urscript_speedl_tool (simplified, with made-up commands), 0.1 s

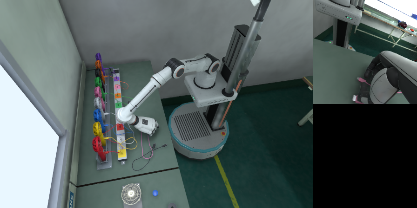R -66 1137 717, -1 98 21, 100 2 -7, 6, tips 25 47 155, 26 87 157, 9 62 105, -14 57 94, -30 55 85. Base. Camera 1137, -1 77 64, 100 1 0

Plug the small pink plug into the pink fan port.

speedl(in_tool([-0.004, 0.051, -0.004, 0.00, 0.00, 0.00]), a=5)
rq_move(243)
set_thumb([0.000, 0.000, 0.000])
set_index([0.000, 0.000, 0.000])
set_middle([0.000, 0.000, 0.000])
set_ring([0.000, 0.000, 0.000])
set_little([0.000, 0.000, 0.000])
set_base([0.000, 0.000, 0.00])
